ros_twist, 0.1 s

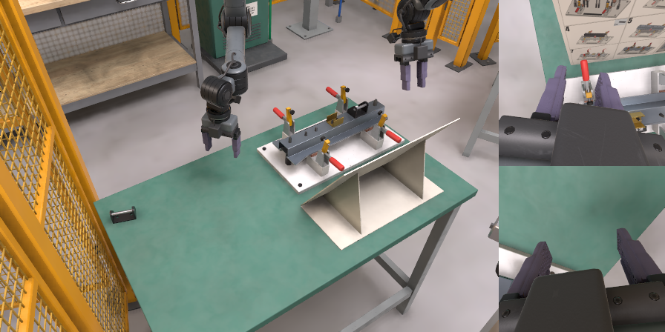R 234 -359 150, 0 1 -100, -64 -77 -1, 83. L 327 210 302, 39 0 -92, -9 -100 -4, 38. Base. Camera 1167 -575 986, -69 22 -69, 33 94 -2

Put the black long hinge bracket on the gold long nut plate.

right_twist: {linear: {x: 0.025, y: -0.285, z: -0.041}, angular: {x: -0.01, y: -0.01, z: 0.44}}
right_gripper: {position: 0.090}
left_twist: {linear: {x: 0.000, y: 0.000, z: 0.000}, angular: {x: 0.00, y: 0.00, z: 0.00}}
left_gripper: {position: 0.038}
cmd_vel: {linear: {x: 0.000, y: 0.000}, angular: {z: 0.00}}
